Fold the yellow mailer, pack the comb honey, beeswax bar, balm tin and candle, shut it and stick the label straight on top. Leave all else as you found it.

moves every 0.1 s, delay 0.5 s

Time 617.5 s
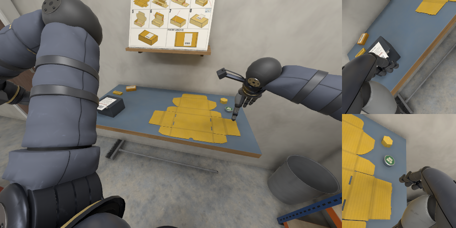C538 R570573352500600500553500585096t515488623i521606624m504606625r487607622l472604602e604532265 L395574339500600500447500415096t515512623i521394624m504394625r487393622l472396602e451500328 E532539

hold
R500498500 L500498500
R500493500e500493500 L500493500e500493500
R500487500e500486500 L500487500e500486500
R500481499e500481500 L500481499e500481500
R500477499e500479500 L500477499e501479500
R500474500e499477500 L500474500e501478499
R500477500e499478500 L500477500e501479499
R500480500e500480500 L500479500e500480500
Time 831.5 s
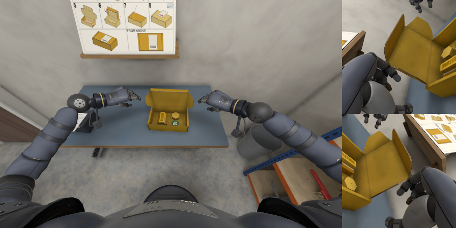C551 R542603351471581551424449539027t515518624i515576626m506544574r490540566l479539559e628585260 L453605358536581546419551472027t515483624i515424625m506457574r490460566l478461560e382600263 E500552

R490495516488504511500 L514494515486495490500
R484496519488504512500 L518494516486495491500
R478497522488504511500 L521494517487496491500
R482499517491503507500 L516496512491497494500
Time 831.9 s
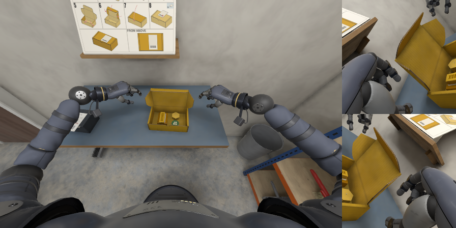C551 R541601356460584537436446554027t515518624i515576626m506544574r490540566l479539559e626587264 L456602363545584530429555456027t515483624i515424625m506457574r490460566l478461560e386600270 E500552

R492500507497502503500 L506498505
R499499500
hold
hold
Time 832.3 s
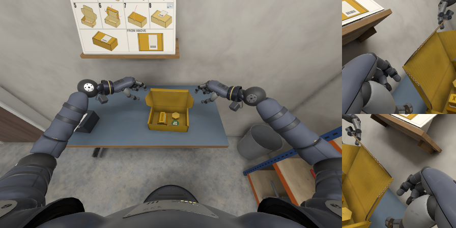C551 R534599363448582525447447566027t515518624i515576626m506544574r490540566l479539559e618592274 L464600369555582517439553442027t515483624i515424625m506457574r490460566l478461560e392600280 E500552

L500501500
hold
R500501500
L500499499500500499500
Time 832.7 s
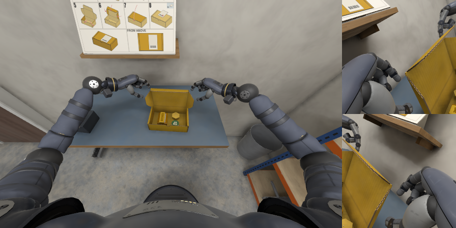C551 R532599365447581523450447569027t515518624i515576626m506544574r490540566l479539559e616593276 L466599370556582516440552439027t515483624i515424625m506457574r490460566l478461560e393600282 E500552

hold
L500500501500500500500
hold
R498500500 L502500500
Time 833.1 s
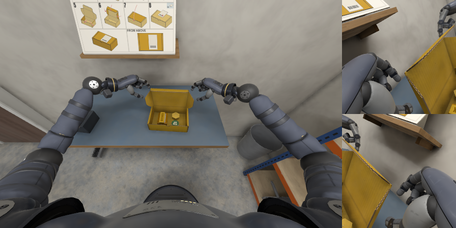C551 R532599365447581524450447569027t515518624i515576626m506544574r490540566l479539559e616593276 L466599369556582516440552439027t515483624i515424625m506457574r490460566l478461560e393600281 E500552

R492499499499500500500 L507500498500502501500
R487499498 L511500498500504502500
R485499498499500499500 L512500498500504502500
R485499499 L513500497500503502500
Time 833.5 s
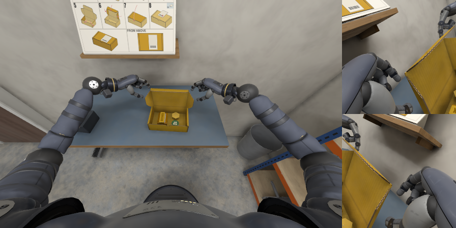C551 R532600365447581524450447569027t515518624i515576626m506544574r490540566l479539559e616593276 L466599370556581516441553439027t515483624i515424625m506457574r490460566l478461560e393600281 E500552

R485499498 L513500496
R486500497 L513500496501501500500
R485501496500500501500 L513501495
R487502496501499501500 L511501495501500499500t500499500
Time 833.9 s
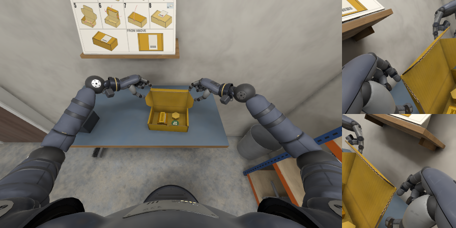C551 R527600364447582522450449570027t515518624i515576626m506544574r490540566l479539559e614594278 L470599369555583513437551442027t515483624i515424625m506457574r490460566l478461560e395600283 E500552

R493501498 L506501497t500498500
hold
R499500500
Lt501497500
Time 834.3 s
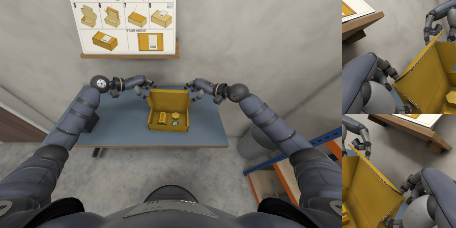C551 R520600363447582522450448569029t515516625i515577626m506544574r490540566l479539559e611596280 L476600367555583513435551443029t515484624i515424625m506457574r490460566l478461560e397601284 E500552

Ri501499499
Rt501502500
Lt501497500
R500501498501500501500i500499500 L500500498501501499500
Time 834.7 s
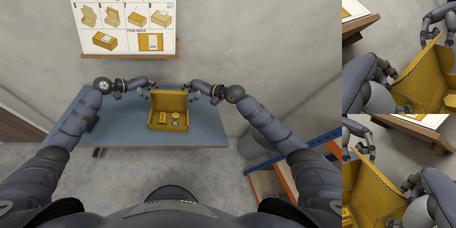C551 R519600363447582523449448569029t515516625i515577626m506544574r490540566l479539559e610597281 L477600366555583513436552444029t514484624i515424625m506457574r490460566l478461560e397601284 E500552

R499502492503498502500 L499502493503503498500
R499503487505496502500t501502499 L499503488504504497500
R498504485506495503500 L499504486505504497500
R499506486507495503500 L499505486505504496500
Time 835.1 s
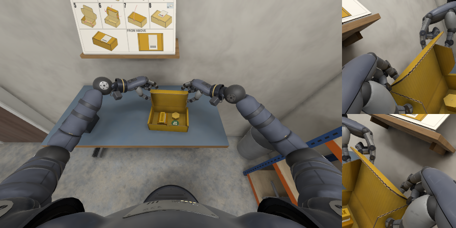C551 R519600363447581523449448569029t515516625i515577625m506544574r490540566l479539559e610597281 L477600366555582513436552444028t515483624i515424625m506457574r490460566l478461560e397601284 E500552

R499507487507494503500 L499507487505506496500i501500500
R499509488506494503500t502502500 L499508488506507497500t501498500
R499510490506493502500i500498500 L500509489505507498500m500499501
R498512490505493500500t502502501 L501511489504507499500
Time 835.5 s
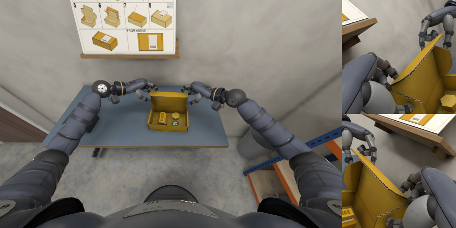C551 R519601358443578525448442563029t515517624i515577625m506544574r490540566l479539559e612598276 L476601362559580515435557450027t515482624i515424625m506457574r490460566l478461560e396604280 E500552

R497513491503493498500 L501512491503507501500
R497513492502492498500 L501512492503507501500t501499500i500502500
R498512493504491499500m500500502 L501511492503508501500t501499500i500501500
R498512492505491500500 L500512492504509500500
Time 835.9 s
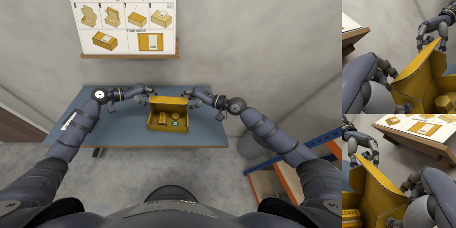C551 R518603353438573528445434551028t515517624i515577625m506544573r490540566l479539559e615599271 L476604357564575516434564462027t515482624i515423625m506457573r490460566l478461560e397608275 E500552

R499512492505490500500t500501500m500500501 L499512492505509500500
R500512493505489499500i500500501m500500499 L499512493505509501500t501500500i500501500
R500512495506488499500t499501500m500500499 L499511494506511501500
R500511496507487499500i501499500 L499510496506512500500
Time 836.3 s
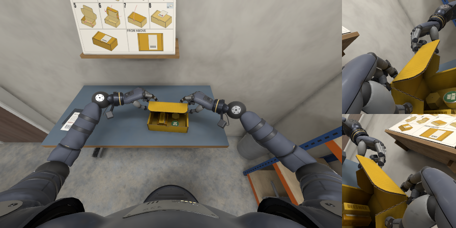C551 R518608349436573525438432540027t516518625i515576625m506544574r490540566l479539559e613602269 L476608353565575513429565473027t515482624i515423625m506456574r490460566l478461560e398610273 E500552

R500510497508486500500 L499510497507514499500
R500507499507488500500 L499507498507513498500t499499500i500502500
R500503500504493500500i501498500 L499503500
Rt498502500 L500501500t498499500
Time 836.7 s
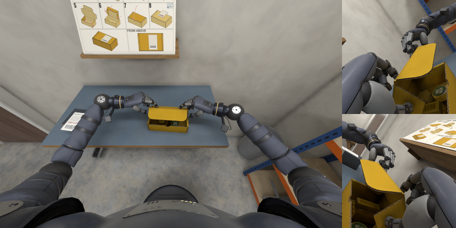C551 R518613346433571520433430524028t516518625i515577626m506543574r490540566l479539559e609607268 L475613349566575510426567489028t516482624i515423625m506456574r490460566l478461560e400611274 E500552

Ri500497500
Rt498502499 Li500503500
hold
hold
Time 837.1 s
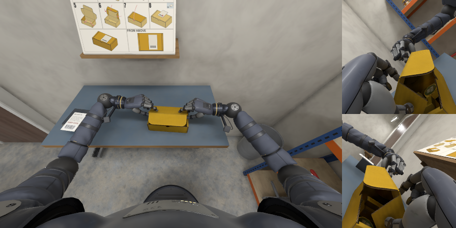C551 R518616345430570516430429506028t516517625i515577626m506543574r490540566l479539559e604609270 L475616348569573505427568507029t516483625i515423625m506456574r490460566l478461560e403611277 E500552

R499500499 L500501500
Lt499498499
Rt500503500
Ri500497499
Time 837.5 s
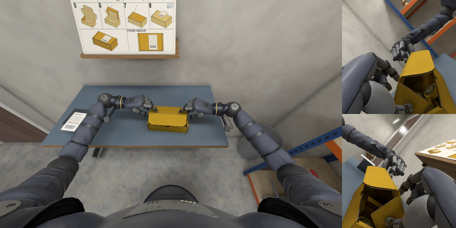C551 R518616345430570516430429506028t515517624i515577626m506543574r490540566l479539559e604609270 L475616348569573505427568507029t515483625i515423625m506456574r490460566l478461560e403611277 E500552

Lt499498500
Rt500501500i500500499 L500500500500501501500i501503500
R500497501499500494500t501500500i501502500 L500498501501500505500
R500493502499500487500t501500500 L500495502501500511500
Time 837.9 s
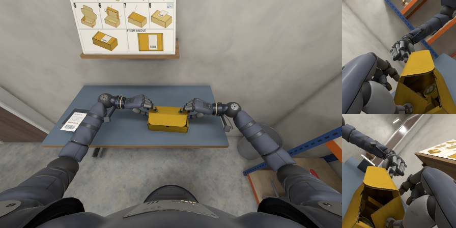C551 R517616345430570516430429506029t514516624i515577626m506543574r490540566l479539559e604609270 L475616348568573505427568506028t515483624i515423625m506456574r490460566l478461560e403611277 E500552

R500491503499500483500t501500500i501502501e515473520 L500493503501500515500
R501490503499500483500i500502500 L499492503501500515500
R507487506499500488500t500499500 L497490505501500512500t501500500
R514484508 L493488507501500509500t501501500
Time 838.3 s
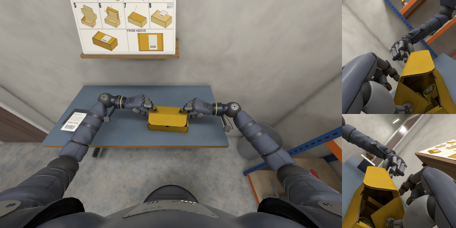C551 R518616345433572515428431506029t514516624i515577625m506543574r490540566l479539559e605608271 L475616348566575505425566507028t515483624i515423626m506456574r490460566l478461560e402610278 E500552

R518480511500500499500 L489485510
R521476513t500499500 L486482512
R517470508499503500500 L484483514i500501499
R511464499498508501500 L482488516
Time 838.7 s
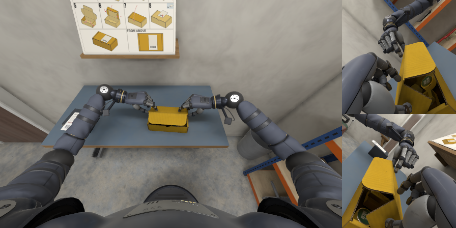C551 R520611347451586514414450507031t515515624i515579625m506543574r490540566l479539559e611597279 L473612350548588506412547508026t515482624i515425626m506456574r490460566l478461560e399604283 E500552

R500462490498513502500 L481502516499501501500i499499500
R488464484497515503500 L480518516499502502500
R479471483496517503500 L484528520498502501500i500498500
R473479483496517503500 L490532525498503501500i500499500
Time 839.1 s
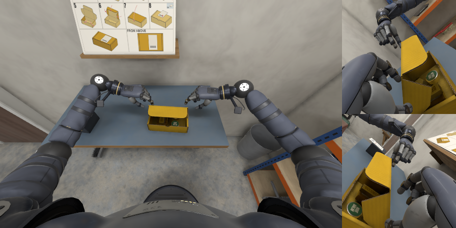C551 R527601351452586514414450509032t515515624i515579625m506543574r490540566l479539559e613592281 L468606355546589507411545508027t515482624i516426625m506456574r490460566l478461560e398599288 E500552

R470486485496517504500 L504527527498503502500
R468492486496517504500 L520517528497503503500
R468498488496517504500 L533510523498503503500
R470502491497517503500 L539507517498502502500
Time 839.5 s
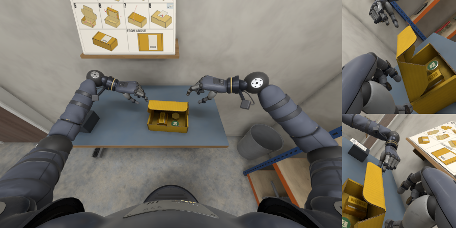C551 R522585345454586522421449533032t515514624i515579625m506543574r490540566l479539559e619586279 L459614365545589503411545509027t515482624i515424625m506456574r490460566l478461560e401596293 E500552

R472506494497518503500 L542506510499501502500
R473509497497518504500 L543505505499501502500
R477512501497517503500 L541507501499501501500
R482513505497517503500 L538509499
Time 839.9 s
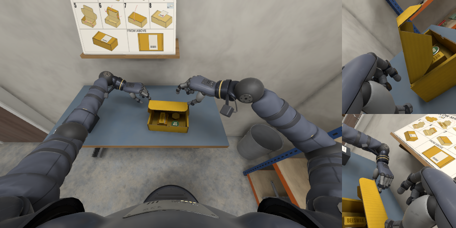C551 R508582339455585529435447554032t515514624i515579625m506543574r490540566l479539559e614588284 L469621375542591497410542513028t515482624i515424625m506456574r490460566l478461560e415591305 E500552

R487516510496518503500 L529511496500501500500e513503501
R492518514496518503500 L519513494
R497518520497517503500 L509515494500500500500
R502518523497516502500 L503517494
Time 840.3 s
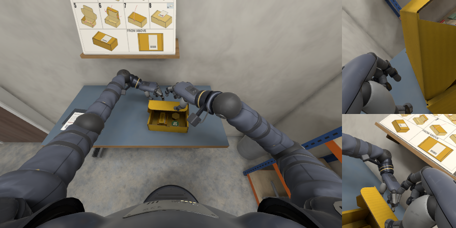C551 R498586338459584535452448570032t515514624i515579625m506543574r490540566l479539559e597602289 L486624377540591495410541513028t515482624i515424625m506456574r490460566l478461560e428589310 E500552

R503513517498511501500 L500512496
hold
R501501502501501500500
Rt499501500
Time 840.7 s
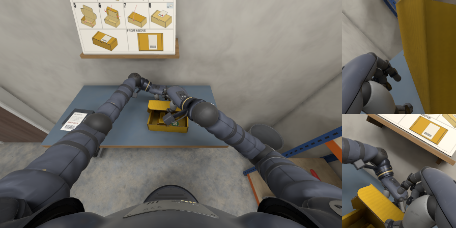C551 R495594346465585541478451584033t515514624i515579625m506543574r490540566l479539559e583611288 L495630375540591494410540514028t515482624i515424625m506456575r490460566l478461560e433591310 E500552

R500500500
hold
Rt499502500
hold
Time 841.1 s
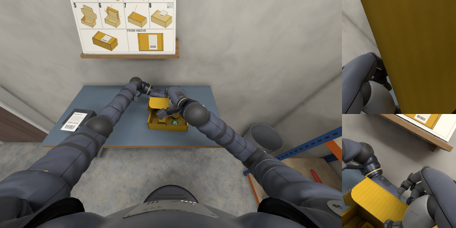C551 R496597349468585542484451586033t516513624i515579625m506543574r490540566l479539559e580613287 L495632374540591494410541514028t515482624i515424625m506456574r490460566l478461560e433592309 E500552

Rt498502500 L500499500
hold
hold
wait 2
Rt499500500
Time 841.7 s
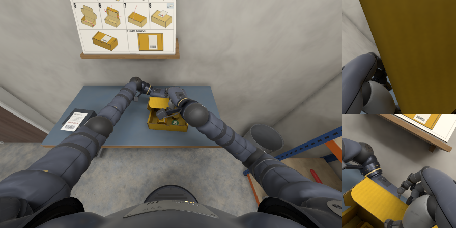C551 R496597349468585542484451586032t515514624i515579625m506543574r490540566l479539559e580613287 L495632374540591494410541514028t515482624i515424625m506456574r490460566l478461560e433592309 E500552

hold
hold
R501495500i499497501 L496498507
R501490499t500504499i500496500e501494507 L492495513
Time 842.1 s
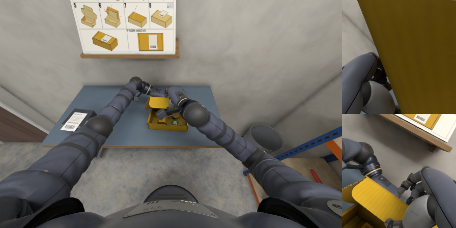C551 R496597349468585542484451586031t515515624i515579625m506543574r490540566l479539559e580613287 L495632374540591494410541514028t515482624i515424625m506456574r490460566l478461560e433592309 E500552

R504487499t501513498i501489499m500500498r500500498l500500498 L486490514
R509487500t501520496i502482496m500500497r500500497 L479486511
R513485500500498500500t499498501i499502501m500500501r500500501l500500501 L473484509
R516485500501496501500t499490502m500500502r500500502 L471483507499499500500
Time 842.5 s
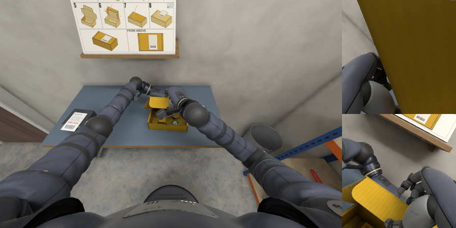C551 R496596349468585542484451586031t515515624i515579625m506543574r490540566l479539559e580612288 L494632375540591494410541514028t515482624i515424625m506456575r490460566l478461560e433591310 E500552

R521486502502494502500t499487502i499511502 L477483500498494497500
R525488504503492502500t500495500 L483484492498488494500
R526491505504490502500t500499500 L485484487497486493500
R527496506504489502500t500501500 L486483485497486492500
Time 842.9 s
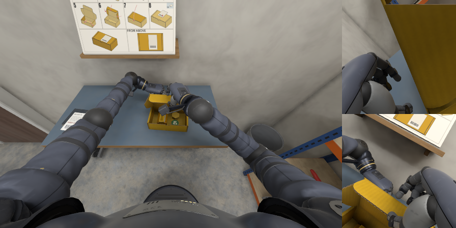C551 R499590349467585542483451586011t516528622i516566624m506543572r490540564l479539558e583609290 L485626380540591494410541514028t515482624i515424625m506456574r490460566l478461560e433584314 E500552

R529501508504488502500 L487483485497486491500e468522470
R530506509504488503500 L488484486497486492500
R527510509503488503500 L488483486497486492500
R524513509504488502500 L487484486497485491500
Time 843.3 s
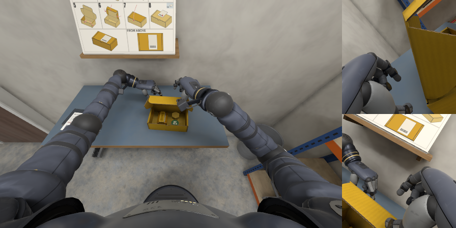C551 R511584351459582541473446580029t515516624i515577626m506543574r490540566l479539560e597604286 L476618378549587498413548497028t515482624i515424625m506456574r490460566l478461560e420592306 E500552

R520518508504488502500 L487484486497485491500
R517522507504488503500 L487484486497486492500
R513522506503490503500 L489486488497488493500
R510522506503492502500e503497497 L491488490497490494500
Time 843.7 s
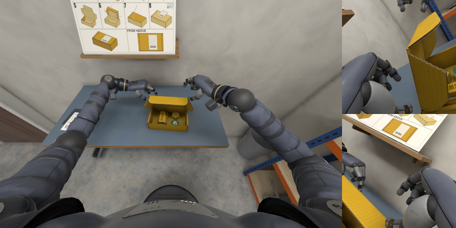C551 R521587354450578537462442572028t515517624i515577626m506543574r490540566l479539560e614596275 L471611372557582505421557478028t515482624i515424625m506456575r490460566l478461560e406601293 E500552

R506519505503493502500e494514496 L493490491498492495500
R502510502 L495494495499495497500
hold
R499500499500499500500 L500500500
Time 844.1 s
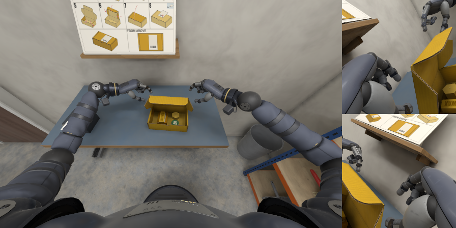C551 R529597357441574532452436560028t515517624i515577626m506543574r490540566l479539560e624585271 L466603366565574516436565458028t515482624i515424625m506456574r490460566l478461560e398606280 E500552

hold
hold
R496502496502503504500 L504502495502497496500
R492504492504506508500 L509504490503494492500
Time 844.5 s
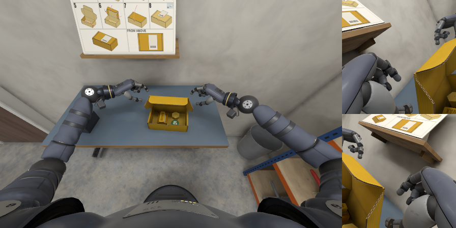C551 R531601358438572531451434557028t515517624i515577626m506543574r490540566l479539560e622589270 L464601365567572519441566453028t515482624i515424625m506456574r490460566l478461560e395607275 E500552

R490505490505507508500 L510505487503494491500
R489504492504506507500 L510504489503494492500
R488503495502503505500 L511503493501496495500
R487502498e495506503 L512502496
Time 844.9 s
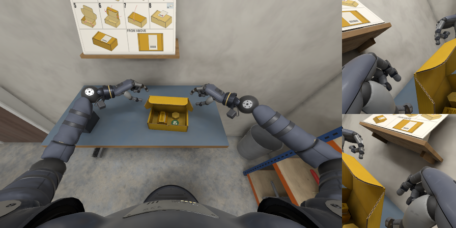C551 R530601358437571532453432556028t515517624i515577626m506543574r490540566l479539560e622590268 L465601364568570521444568453028t515482624i515424625m506456575r490460566l478461560e396608273 E500552

R486502499501500500500e492510503 L513502496501501500500
R486503498501499500500e491512502 L513503495501501499500
R491502498e494508501 L509502496501501499500
Re498503500
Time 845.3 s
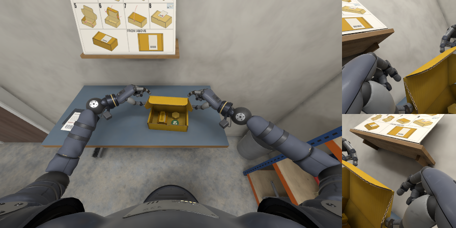C551 R525603355433562541465425556028t514517624i515577626m506543574r490540566l479539560e622592266 L470603360573562529456575451028t515483624i515424625m506456575r490460566l478461560e399615265 E500552

Rt502501500
Lt502499501
hold
R498500499501498499500 L501501500500502502500
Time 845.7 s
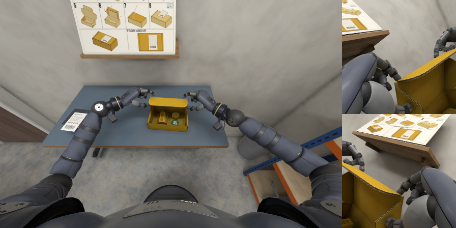C551 R520603354432561541465424555029t514517624i515577626m506543574r490540566l479539560e619596267 L475603358574561529456576453028t514483624i515424625m506456574r490460566l478461560e401616264 E500552

R496502499500495497500 L502503499500504504500
R496503499499494496500t503502500 L502503499500505504500
R499503500500495496500 L502503499501505504500
R500503499500495496500 L501503498501505504500
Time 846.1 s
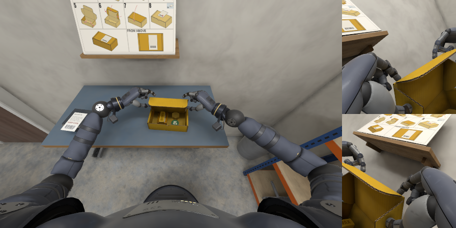C551 R519603354432561541464424554029t514517624i515577626m506543574r490540566l479539560e618596267 L475603358574561529455576453028t514483625i515424625m506456574r490460566l478461560e401616264 E500552

R498504498499493494500 L502504498500507506500t501499499
R496506498499491492500 L503505497500510508500
R496507498500489492500e494462523 L503507497501511508500
R498510496502489494500t500501500e493472518 L501509495504510504500
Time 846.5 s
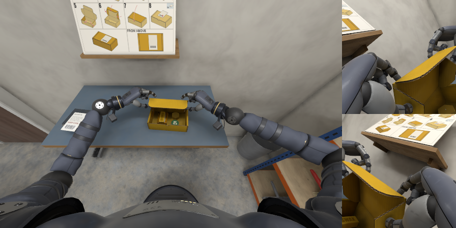C551 R519605353433565536456426551028t516517624i515577626m506543574r490540566l479539560e624579277 L475605357572566524447573458028t515483625i515424625m506456575r490460566l478461560e400614267 E500552

R499512493504490497500 L500511492505509501500t501500500
R499512492505490499500 L500512492505509500500
R499512492505490499500t499501500 L499512493506510500500
R500512494506489499500 L499512494506512500500
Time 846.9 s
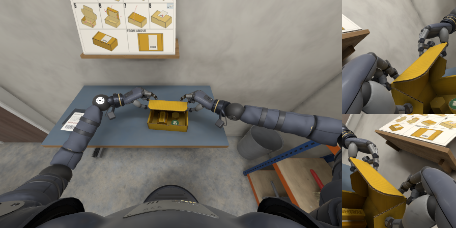C551 R518607352436571528443431545028t516517624i515577626m506543574r490540566l479539560e623562286 L476607356567572516435568466028t515482624i515424625m506456574r490460566l478461560e399611272 E500552

R501511495507487499500 L499511495507513500500
R501510496508485500500 L499510497508514499500t499499500
R500508498507486500500 L499508499507513498500i500502500
R500505500504492500500t499502499i500498499 L499504500504508499500
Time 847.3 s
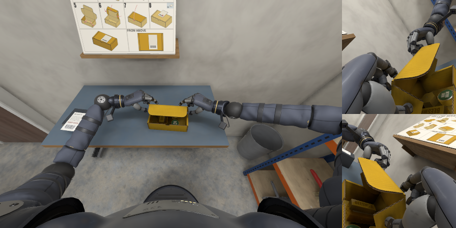C551 R517612349434572523435430530028t516517624i515577626m506543574r490540566l479539560e620557291 L476612352569572512431570481028t516483624i515423625m506456574r490460566l478461560e401612273 E500552

hold
Lt499499501
Rt498501500i500499500 Li501503500
Rt500504500i501496500m500500499r500500499l500500499
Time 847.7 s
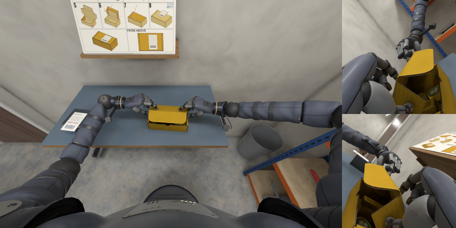C551 R518616347430570517430429508029t516517625i515578626m506543574r490540566l479539560e616556296 L475616350572569506430572503029t516483624i515422625m506456574r490460566l478461560e405612277 E500552

Rt500507500i501494500m500500498r500500498l500500498 Lt499498500
R500498500500500497500t500503500i500497500m500500499r500500499l500500499 L501499501499500502500i500503500e496496502
R500496501499500493500t500499500i500501500m500500501r500500501l500500501 L500497501497500504500
R500495502499500491500t500496500i500503500 L500496502497500505500
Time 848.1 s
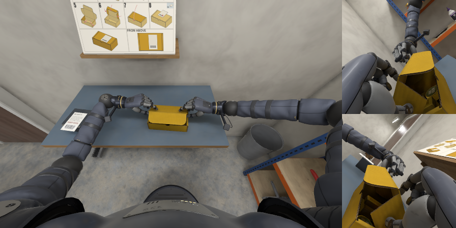C551 R518616347430570516430429506029t515517624i515577625m506543574r490540566l479539560e615556297 L475616350572569505430572506029t515484625i515423625m506456574r490460566l478461560e406612278 E500552

R500495502499500490500 L500496502497500505500t499497499
R500494501499500489500 L500495502497499506500
R500494502499500489500 L500495501497499506500
R502494502500500491500 L500496501498500504500
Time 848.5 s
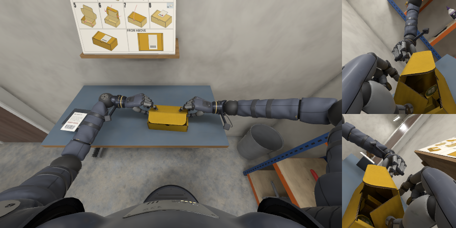C551 R518615347435574516426433507028t515517624i515577625m506543574r490540566l478539559e615553297 L475616351569572503428569504029t515484625i515424626m506456574r490460566l478461560e404610279 E500552

R504493503500500494500
R506492504500500496500 Lt501500500i500501500
R508491504 Lt501501500
R506491504499502499500
